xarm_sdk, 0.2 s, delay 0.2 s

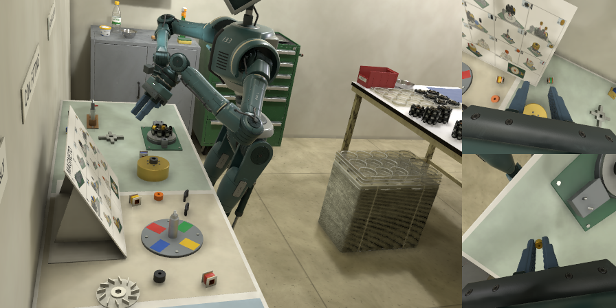R 332 -168 927, 0 -1 -100, 47 88 -1, 14. L 480 370 1093, 61 15 -78, 24 -97 1, 36. Base. Camera 643 1778 1649, -30 -85 -42, -95 27 14
right.set_servo_cartesian([332.3, -167.5, 927.2, -179.7, 0.3, 151.8])
right.set_gripper_position(106)
left.set_servo_cartesian([479.9, 370.5, 1093.1, 179.5, -38.6, 14.4])
left.set_gripper_position(280)
base.move(0.0, 0.0, 0.0)

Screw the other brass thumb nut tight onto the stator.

right.set_servo_cartesian([336.1, -98.5, 939.8, -180.1, 0.2, 184.4])
right.set_gripper_position(0)
left.set_servo_cartesian([479.9, 370.6, 1093.1, 179.5, -38.6, 14.4])
base.move(0.0, 0.1, 0.0)
